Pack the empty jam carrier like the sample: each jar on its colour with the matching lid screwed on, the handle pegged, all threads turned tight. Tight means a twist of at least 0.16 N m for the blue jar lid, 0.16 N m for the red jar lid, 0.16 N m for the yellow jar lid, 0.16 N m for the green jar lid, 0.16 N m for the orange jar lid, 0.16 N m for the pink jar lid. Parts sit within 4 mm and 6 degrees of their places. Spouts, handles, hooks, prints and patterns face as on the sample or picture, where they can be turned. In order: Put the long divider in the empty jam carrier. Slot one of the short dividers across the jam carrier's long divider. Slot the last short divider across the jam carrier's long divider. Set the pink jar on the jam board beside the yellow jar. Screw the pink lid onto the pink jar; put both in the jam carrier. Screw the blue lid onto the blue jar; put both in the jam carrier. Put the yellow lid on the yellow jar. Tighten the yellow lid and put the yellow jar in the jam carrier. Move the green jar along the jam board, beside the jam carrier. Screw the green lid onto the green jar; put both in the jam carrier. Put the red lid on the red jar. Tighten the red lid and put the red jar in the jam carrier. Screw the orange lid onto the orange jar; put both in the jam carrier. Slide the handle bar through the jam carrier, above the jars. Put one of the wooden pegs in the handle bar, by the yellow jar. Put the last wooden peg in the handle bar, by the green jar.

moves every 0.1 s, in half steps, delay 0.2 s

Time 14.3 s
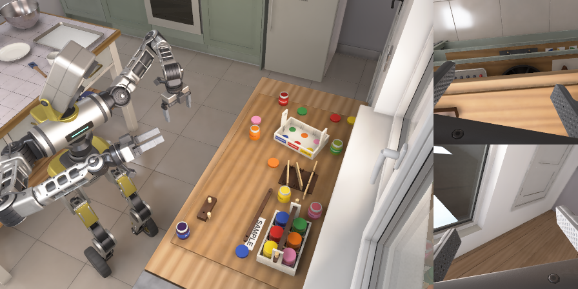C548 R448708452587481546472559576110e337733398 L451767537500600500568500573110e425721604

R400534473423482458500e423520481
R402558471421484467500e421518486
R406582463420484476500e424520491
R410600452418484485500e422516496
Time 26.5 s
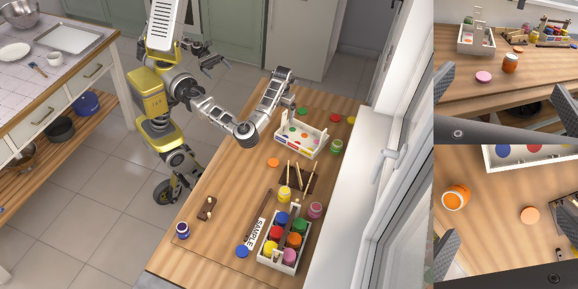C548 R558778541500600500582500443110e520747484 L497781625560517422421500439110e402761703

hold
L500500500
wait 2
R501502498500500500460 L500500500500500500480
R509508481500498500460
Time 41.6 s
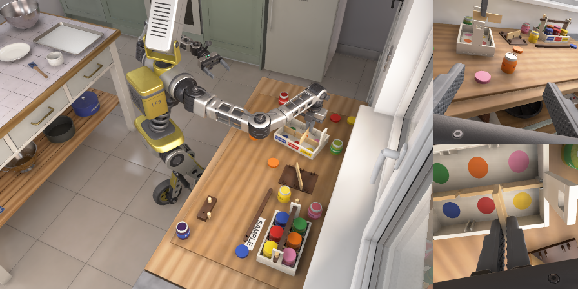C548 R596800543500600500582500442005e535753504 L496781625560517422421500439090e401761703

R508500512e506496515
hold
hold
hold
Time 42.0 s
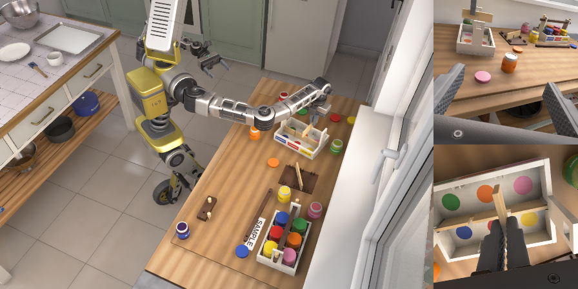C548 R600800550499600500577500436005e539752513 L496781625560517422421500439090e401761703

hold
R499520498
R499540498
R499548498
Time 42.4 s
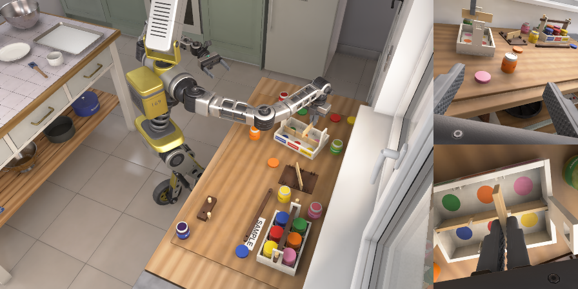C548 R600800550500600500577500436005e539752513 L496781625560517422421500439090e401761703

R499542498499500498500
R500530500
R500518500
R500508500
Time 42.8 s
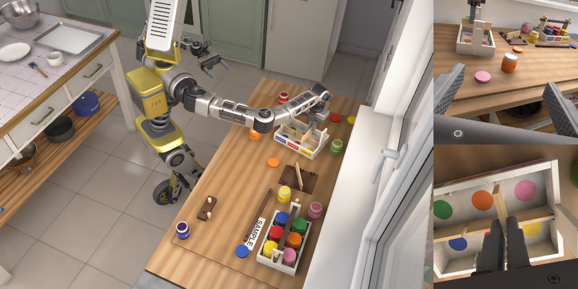C548 R600809550500600499577500436005e539755512 L496781625560517422421500439090e401761703

hold
hold
R500506500
R501512502
R501512502
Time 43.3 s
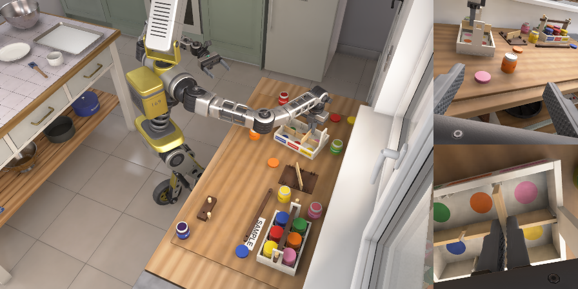C548 R600811550500600499577499436005e539756512 L496781625560517422421500439090e401761703

R500508500
hold
R500504500
hold
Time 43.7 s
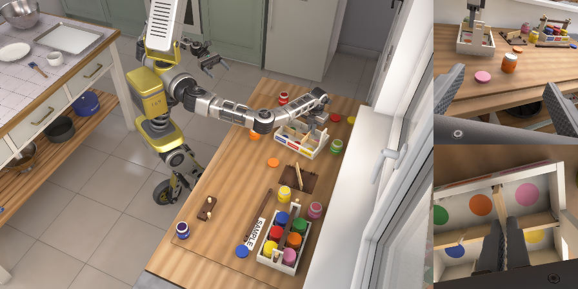C548 R600813550500600499577499437005e539757512 L496781625560517422421500439090e401761703

hold
R500512500
R500524500
R500532500
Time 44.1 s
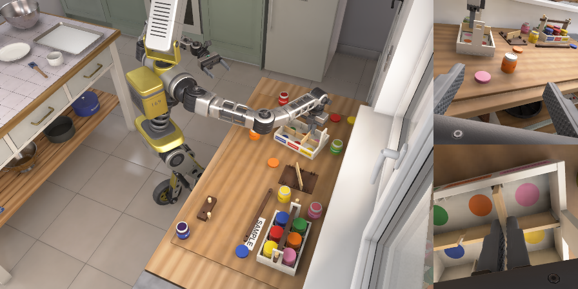C548 R600814550500600499577499436005e539757512 L496781625560517422421500439090e401761703

R500534500 L502500499
R500534500
R500530500
R500520500
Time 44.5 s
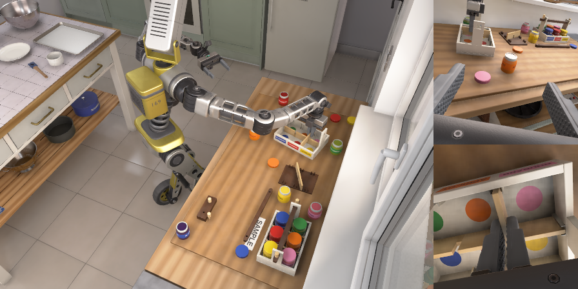C548 R600819550500600499577499436005e539759513 L496781625560517422421500439090e401761703

hold
hold
R500506500
R500502500502500499515
hold
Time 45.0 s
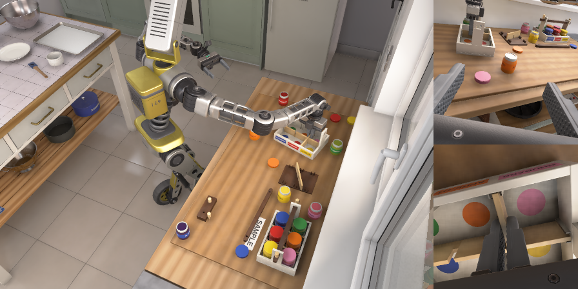C548 R600822550500600499577499436005e539760513 L496781625560517422421500439090e401761703

hold
hold
hold
hold
R500482500
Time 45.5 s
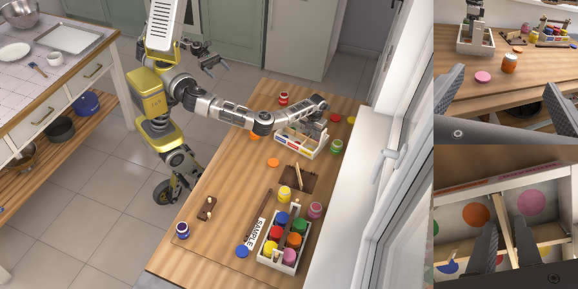C548 R600822550501600500577500436020e538760513 L496781625560517422421500439090e401761703

R500458500500498500540
R499426496500488500500
R497404489501478502500
R489392472500472500500
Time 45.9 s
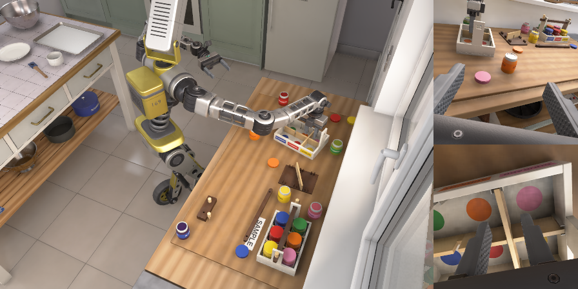C548 R600816550501600500578500438050e538759512 L496781625560517422421500439090e401761703

R479396452500468500500
R469424424498468501500
R460456401499468502500
R456484386501468502500
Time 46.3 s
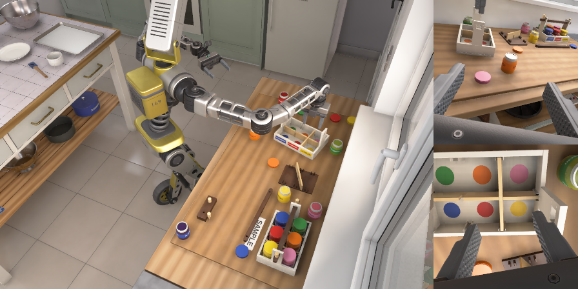C548 R597793542501600500590499457060e537751506 L496781625560517422421500439090e401761703

R452500383500468500500
R453510385500468500500
R455520392501468502500
R462532409501472502500
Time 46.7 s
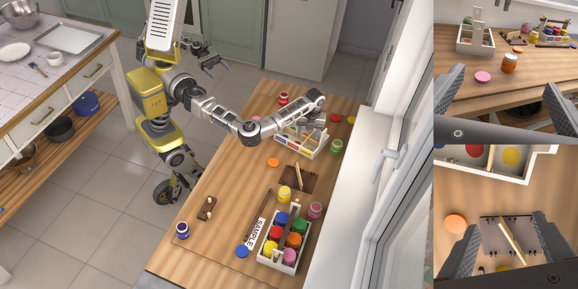C548 R587790517501600500598499480060e524749489 L496781625560517422421500439090e401761703

R473540431500478500500
R484536459498484501500
R493528483498490501500
R499516496
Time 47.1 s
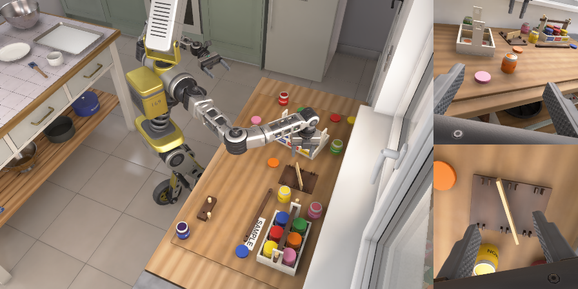C548 R580796500500600501600500498060e511747477 L496781625560517422421500439090e401761703

hold
R500500500
hold
R500504500500500500464
R501526502
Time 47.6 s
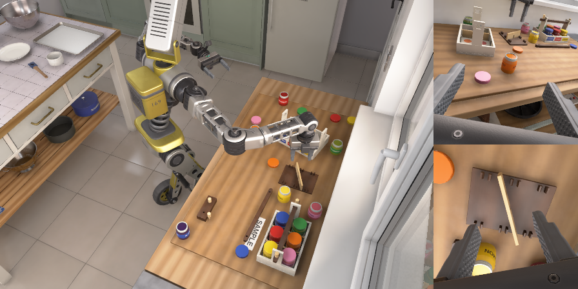C548 R579800498500600500600500502060e510747476 L496781625560517422421500439090e401761703

R501548502500498500500
R502566501
R502572501502498499500
R500562500
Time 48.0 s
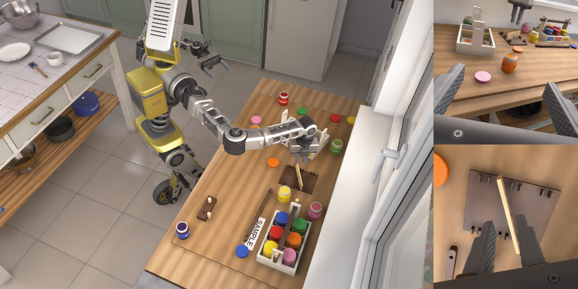C548 R579805498500600500600500503024e510747477 L496781625560517422421500439090e401761703

R500548500500500500500
R500532500
R500520500
hold
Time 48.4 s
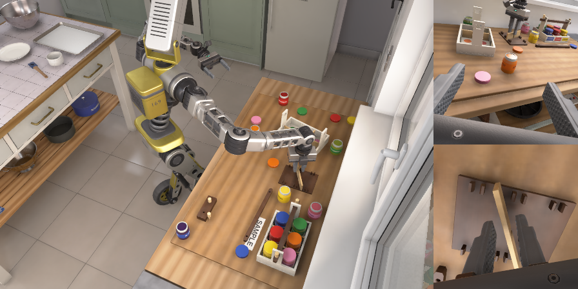C548 R579820498500600500600500504024e512748478 L496781625560517422421500439090e401761703

R500502500
R500500500500500500476
hold
hold
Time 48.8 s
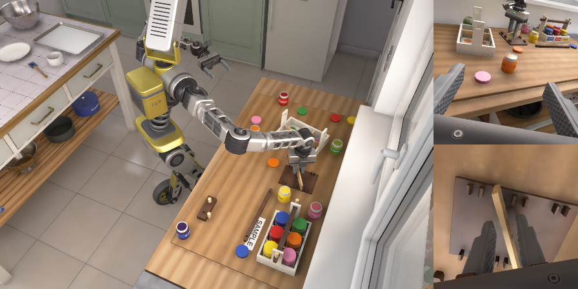C548 R579822498500600500600500503024e513748478 L496781625560517422421500439090e401761703

hold
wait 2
R500492500
R500484500
R500478500
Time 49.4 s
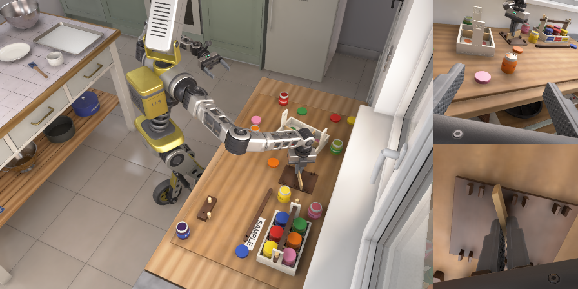C548 R579822498500600500600500503005e513748478 L496781625560517422421500439090e401761703

R500472500
R500464500
R502456506500504500500
R504442534500518500500
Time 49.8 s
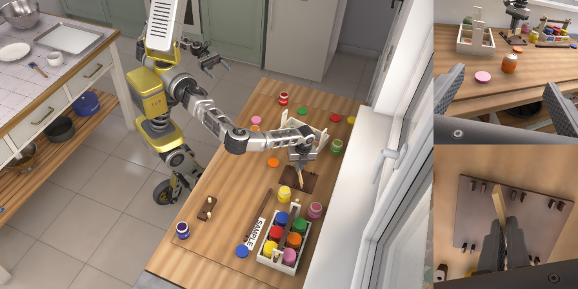C548 R579817498500600500600500503005e512747478 L496781625560517422421500439090e401761703

R507432567500530500500
R512446597500536500500
R516468616500538500500
R516486625500538500500
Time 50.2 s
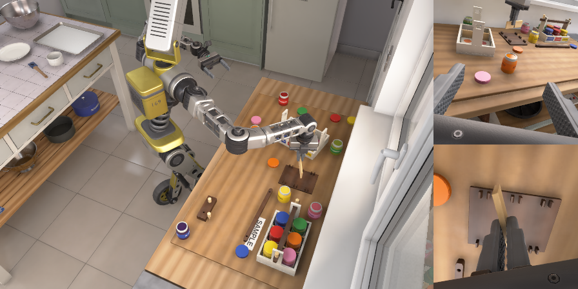C548 R580805505500600500600500491005e513747479 L496781625560517422421500439090e401761703

R515494627500538500500e560510561 Le500502500
R515498627500540500500e560504568
R516498623502538499500
R513502607502534499500
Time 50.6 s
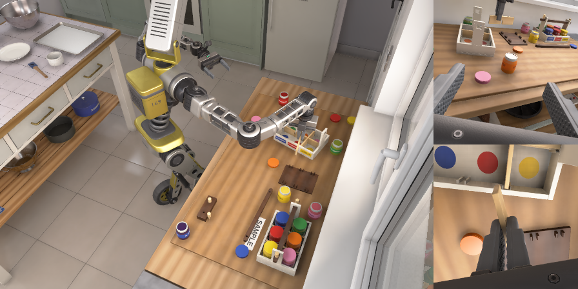C548 R583800532500600500593500463005e525751490 L497781625560517422421500439090e401761703

R512500588500528500500
R508498562500520500500
R505500538502512499500
R501500516
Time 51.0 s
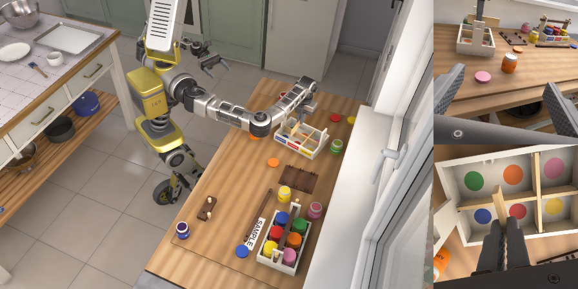C548 R587800556500600500581500441005e536752505 L496781625560517422421500439090e401761703

hold
hold
hold
R500520500
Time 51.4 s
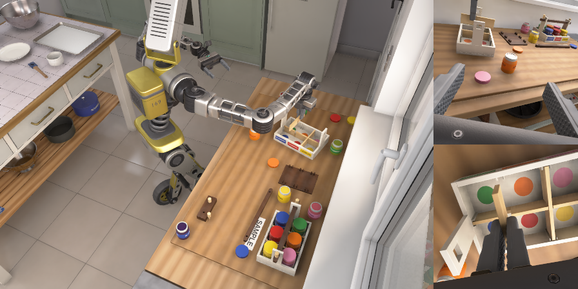C548 R587800561500600501577500437005e538752508 L496781625560517422421500439090e401761703

R499540498
R499548498
R500542500
R500530500
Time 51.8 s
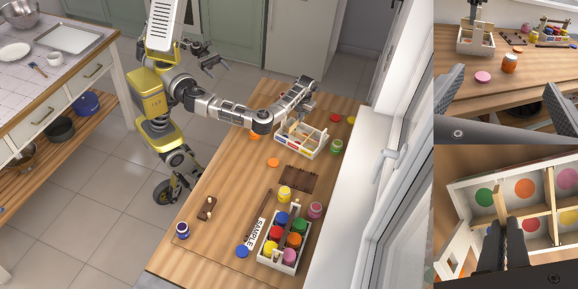C548 R587804561500600501577500437005e537753508 L496781625560517422421500439090e401761703

R500518500
R500510500
hold
hold
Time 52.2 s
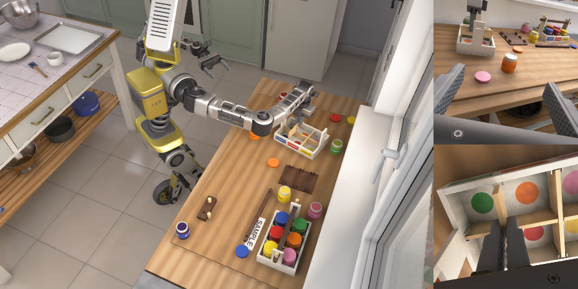C548 R587811561500600501577500437005e537756508 L496781625560517422421500439090e401761703

hold
R502504499
R502510499
R500512500
R500508500
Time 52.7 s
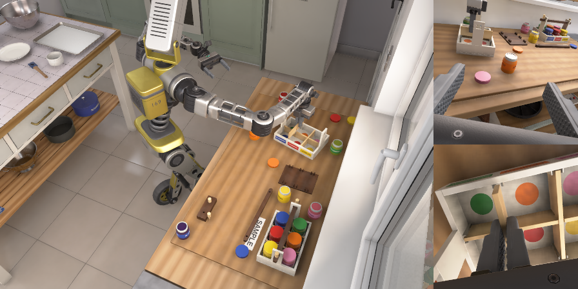C548 R587812561500600501577500437005e537756508 L496781625560517422421500439090e401761703

hold
hold
hold
R500512500
R500524500
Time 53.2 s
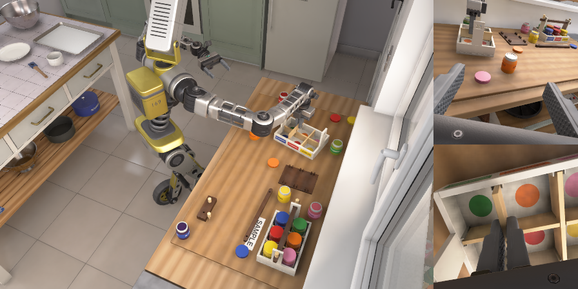C548 R587814561500600501577500437005e537756508 L496781625560517422421500439090e401761703

R500530500
R500532500
R500534500
R500530500500500500500
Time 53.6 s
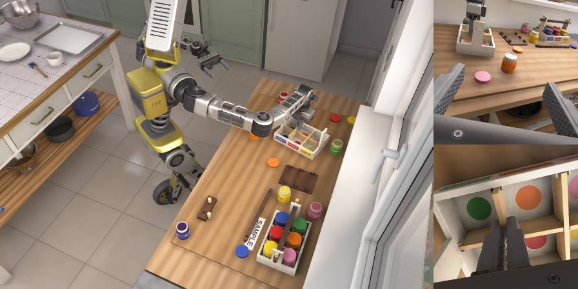C548 R587817561500600501577500437005e537758509 L496781625560517422421500439090e401761703

R500520500
hold
hold
R500506500
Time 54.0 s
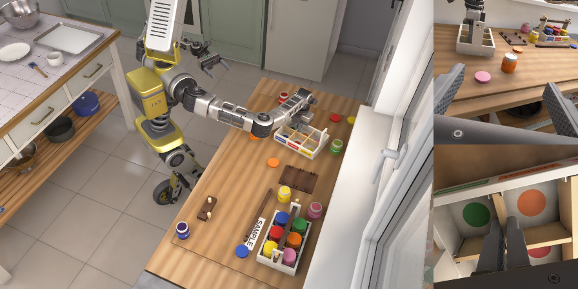C548 R587822561500600501577500437005e537759509 L496781625560517422421500439090e401761703

R500502500500500500515
R500500500
hold
hold
hold
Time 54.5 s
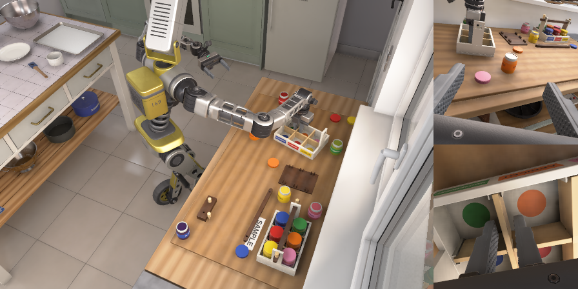C548 R587822561500600500577500437020e537759509 L497781625560517422421500439090e401761703

hold
R500482500
R501460498500504500500
R501434489501522498500
R501418475503542497540
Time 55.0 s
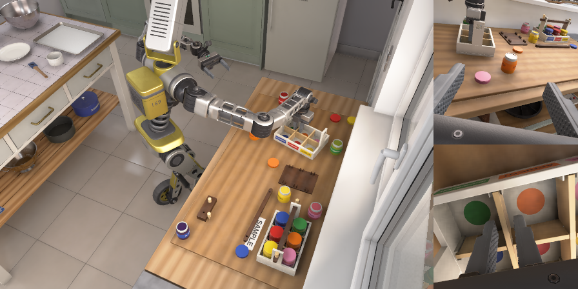C548 R587820561500600500577500437020e537759509 L497781625560517422421500439090e401761703

R500418446505558494540
R500430416504564493540
R501450398504566493513
R502468389504566493500
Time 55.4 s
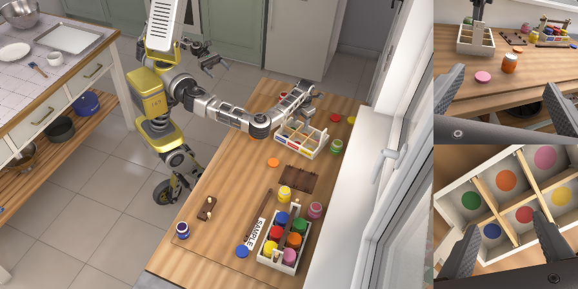C548 R587802552504600502551500414070e534754502 L496781625560517422421500439090e401761703

R502484382502566491500
R502492380500564492500
R501496379500564492500
R499500379498566492500
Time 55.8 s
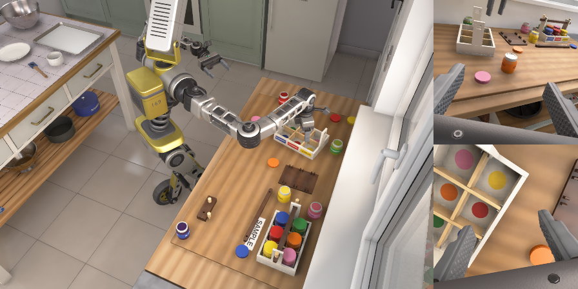C548 R588796527512599501503500400072e524750488 L496781625560517422421500439090e401761703

R499500379496566493500
R499500379495566491500
R499500377495564491500
R499500377494564493500
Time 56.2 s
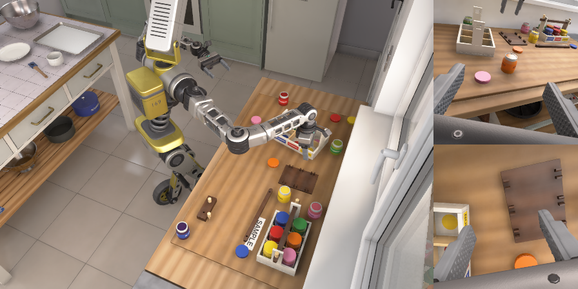C548 R588796500516598492454500411072e513748478 L496781625560517422421500439090e401761703

R497500380492566494500
R496500382493564496500
R496500397493554496500
R498500415493544498500
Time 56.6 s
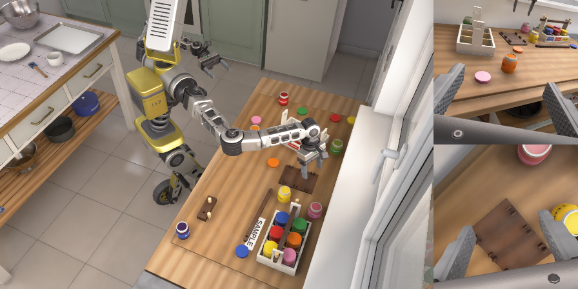C548 R587796473514597480417500444072e508746475 L496781625560517422421500439090e401761703

R497500442496532499500
R498500465496518499500
R500500485498508499500
hold
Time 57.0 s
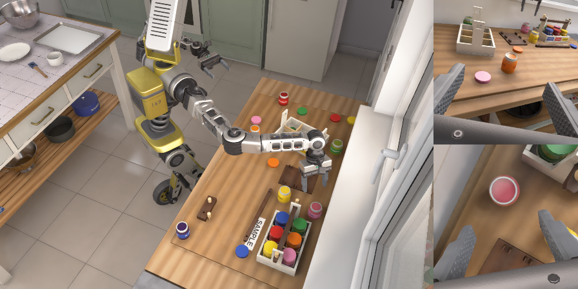C548 R586796457508596473404500472072e510746476 L497781625560517422421500439090e401761703

hold
R504522493500500500494
R506544486
R509562481
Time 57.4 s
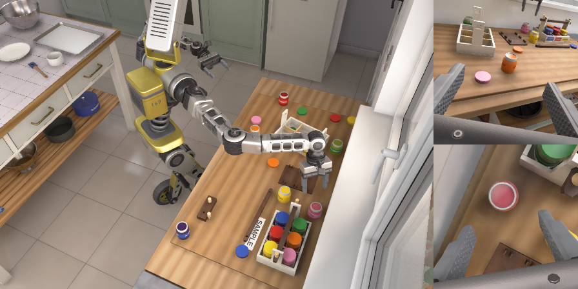C548 R586796456508596472404500474070e510746476 L496781625560517422421500439090e401761703

R510568476
R508562479
R507554481
R504542486
